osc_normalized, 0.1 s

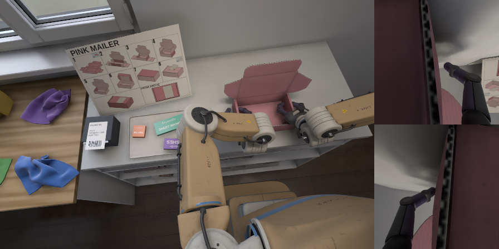R 487 -101 784, 80 -3 -60, -3 99 -9, 3, tips 0 -8 145, 0 12 144. L 487 110 786, 81 2 -59, 3 100 9, 30, tips 0 23 146, 0 -23 146. Base. Camera 108 282 1559, 40 4 -91, -9 -99 -8

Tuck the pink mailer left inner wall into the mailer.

[0.000, 0.000, 0.000, 0.000, 0.000, 0.000, 1.00, 0.000, 0.000, 0.000, 0.000, 0.000, 0.000, 0.004, 0.001, 0.005, -0.042, 0.005, 0.000, 0.69, 0.000, 0.000, 0.000, 0.000, 0.000, 0.000, 0.000, 0.000, 0.000]
